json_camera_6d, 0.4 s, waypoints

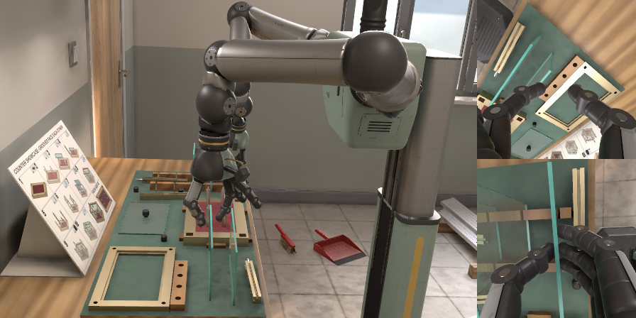R -29 17 1712, -15 78 61, 99 9 12, 0, tips 0 -8 144, 23 8 146, 0 8 146, -23 8 146. L -55 115 1027, -5 94 32, -79 16 -60, 26, tips 0 23 145, 23 -102 129, 0 -21 146, -23 -99 132. Base. Camera 656, 5 -95 -32
{"right": {"position": [-0.029, 0.017, 1.712], "rotation": [-0.036, -0.620, 0.784, 0.988, 0.095, 0.120], "gripper": 0.000, "thumb": [0.000, -0.008, 0.144], "index": [0.023, 0.008, 0.146], "middle": [0.000, 0.008, 0.146], "ring": [-0.023, 0.008, 0.146]}, "left": {"position": [-0.055, 0.115, 1.027], "rotation": [0.614, 0.287, -0.735, -0.788, 0.160, -0.595], "gripper": 0.026, "thumb": [0.000, 0.023, 0.145], "index": [0.023, -0.102, 0.129], "middle": [0.000, -0.021, 0.146], "ring": [-0.023, -0.099, 0.132]}, "base": [0.000, 0.000, 0.000]}

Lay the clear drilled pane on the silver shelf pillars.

{"right": {"position": [-0.025, -0.054, 1.690], "rotation": [-0.005, -0.280, 0.960, 0.999, -0.032, -0.005], "gripper": 0.000, "thumb": [0.000, 0.013, 0.132], "index": [0.023, -0.003, 0.141], "middle": [0.000, -0.003, 0.141], "ring": [-0.023, -0.003, 0.141]}, "left": {"position": [-0.055, 0.115, 1.027], "rotation": [0.614, 0.287, -0.735, -0.787, 0.159, -0.595], "gripper": 0.026, "thumb": [0.000, 0.022, 0.145], "index": [0.023, -0.102, 0.129], "middle": [0.000, -0.022, 0.146], "ring": [-0.023, -0.103, 0.128]}, "base": [0.000, 0.000, 0.000]}
